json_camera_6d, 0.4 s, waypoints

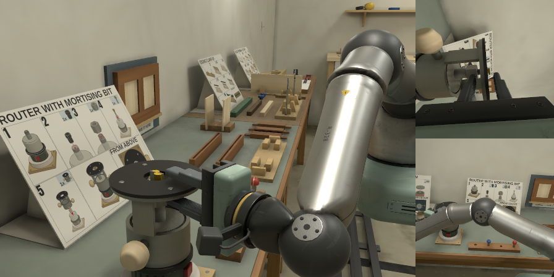R -47 72 573, -74 -20 64, 1 -96 -29, 34. Camera 440, 0 -96 -29
{"arm": {"position": [-0.047, 0.072, 0.573], "rotation": [-0.674, 0.207, -0.710, 0.009, -0.957, -0.288], "gripper": 0.034}}

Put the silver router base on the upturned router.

{"arm": {"position": [0.000, 0.079, 0.530], "rotation": [-0.673, 0.208, -0.709, 0.009, -0.957, -0.289], "gripper": 0.034}}
